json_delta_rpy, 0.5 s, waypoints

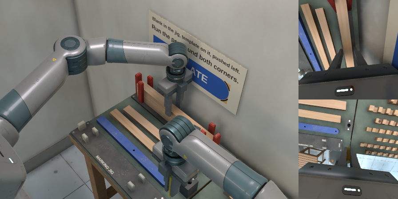R 480 -58 936, -2 0 -100, -1 -100 0, 12. L 746 202 879, 0 0 -100, 100 0 0, 44. Base. Camera 86 -416 1861, 46 52 -72, 75 -66 -1

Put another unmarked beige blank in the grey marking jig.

{"right": {"position": {"x": -0.1, "y": 0.0, "z": 0.1}, "grip": 0.00}, "left": {"position": {"x": -11.3, "y": 0.2, "z": 26.9}, "rotation": {"roll": 0.0, "pitch": 0.0, "yaw": 0.2}}}
